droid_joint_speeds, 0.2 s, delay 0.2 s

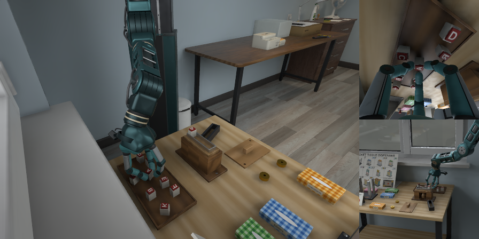R joints -14 23 51 -31 -54 -94, 539 101 37, 9 24 -97, -61 78 13, 22, tips 0 -20 152, 18 10 152, -15 9 151. Torso joints 782. Base. Camera 943 224 470, -85 -8 -53, -8 100 -2

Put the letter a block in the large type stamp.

[-0.31, -0.25, 0.91, -0.08, -0.84, 0.19, 0.96, 0.000, 0.000, 0.000, 0.000, 0.000, 0.000, 0.000, 0.000, 0.000, 0.000, 0.000, 0.000, 0.00]
